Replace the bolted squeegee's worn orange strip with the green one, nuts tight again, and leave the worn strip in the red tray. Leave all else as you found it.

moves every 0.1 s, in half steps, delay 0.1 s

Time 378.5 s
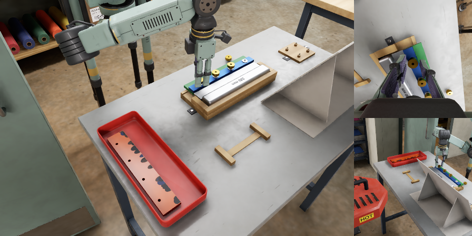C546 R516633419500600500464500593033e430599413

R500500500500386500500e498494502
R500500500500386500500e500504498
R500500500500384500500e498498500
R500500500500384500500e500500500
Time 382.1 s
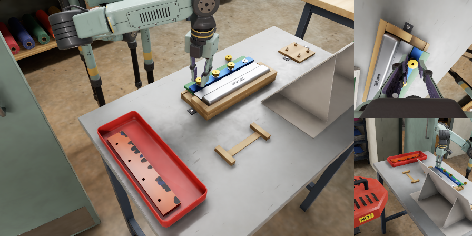C546 R515633419500600500417500555023e427590417

R502500500500614500500e502500500
R502500500500616500500e500496502
R502500500500616500500e501506496
R502500500500616500500e500500500
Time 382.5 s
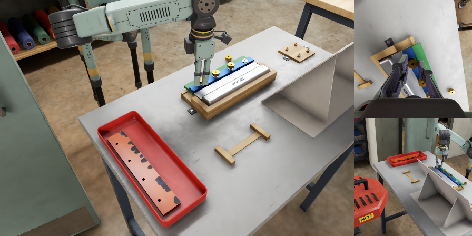C546 R516633419500600500490500600023e427590418

R502500500500616500500e500498500
R502500498500616500500e501508496
R502500498500616500500e500500500
R502500498500618500500e500500500
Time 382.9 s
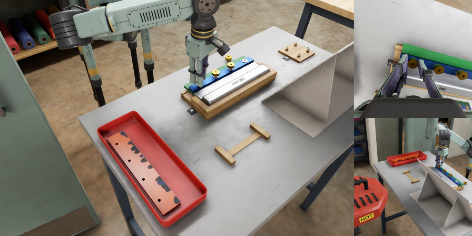C546 R516633419500600500569500572023e427591417

R500500498500618500500e498496502
R500500498500618500500e498496502
R500500498500618500500e500506498
R500500500500614500500e498500500
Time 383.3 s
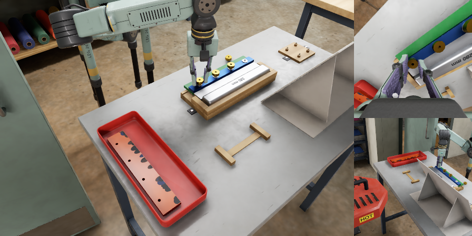C546 R516633419500600500600500491023e427590418

R500500500500614500500e498498500
R500500500500618500500
R500500500500608500500e493466519
R500500500500568500500
